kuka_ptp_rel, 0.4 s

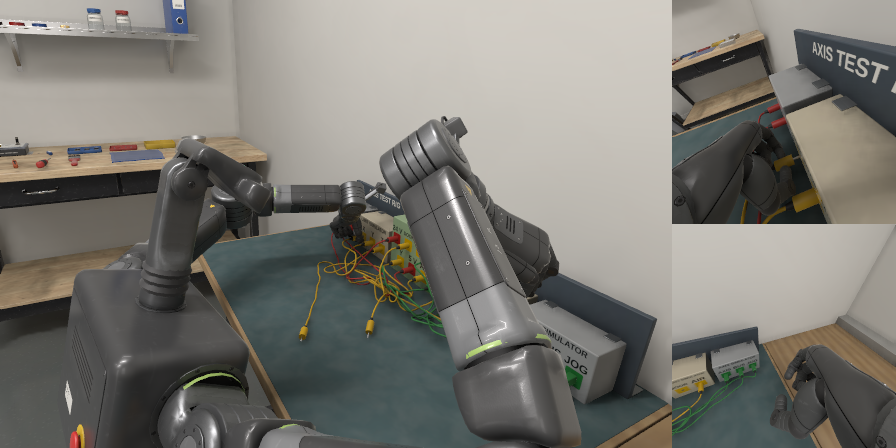R joints 163 63 -91 114 90 -111 107, 441 -313 271, 39 27 -88, 57 -83 0, 13, tips 17 27 106, 18 67 108, 6 44 75, -10 40 67, -21 39 60. L joints 123 30 -108 61 65 -86 119, 745 337 25, 36 -5 -93, -14 -99 0, 3, tips 18 -34 106, 18 -58 108, 6 -45 62, -10 -43 56, -22 -42 51. Torso joints 117. Base. Camera -39 -573 531, 57 74 -35, 79 -61 2

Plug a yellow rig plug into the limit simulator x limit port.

R: PTP_REL {A1 -0.07, A2 -0.03, A3 -0.05, A4 -0.06, A5 -0.06, A6 0.07, A7 -0.03}
R: GRIP(13.6)
L: PTP_REL {A1 -0.31, A2 -0.65, A3 0.15, A4 -1.15, A5 0.00, A6 0.19, A7 -0.42}
L: GRIP(0.6)
L: SET_thumb({thumb_x 0.0, thumb_y -2.4, thumb_z -1.3})
L: SET_index({index_x 0.8, index_y 2.7, index_z -1.6})
